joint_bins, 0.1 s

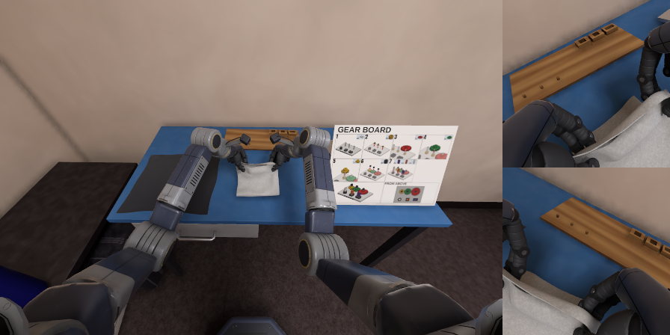R joints -12 47 15 65 9 -81 0, 639 -86 936, -14 31 -94, 99 13 -10, 1, tips 15 40 123, 24 56 125, 6 55 124, -10 43 56, -22 42 51. L joints 5 49 -27 64 30 -74 19, 634 33 936, -14 -31 -94, -98 16 10, 1, tips 16 -42 123, 24 -58 125, 6 -57 125, -10 -42 57, -21 -41 52. Torso joints 615. Base. Head 0 46. Camera 116 0 1477, 69 0 -72, 0 -100 0

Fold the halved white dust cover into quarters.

131 136 128 109 128 132 126 0 128 128 128 128 128 128 128 128 128 128 128 128 128 128 128 124 135 130 111 131 132 126 0 128 127 128 128 128 128 128 129 128 128 128 128 128 127 127 128 128 128 128 128 128
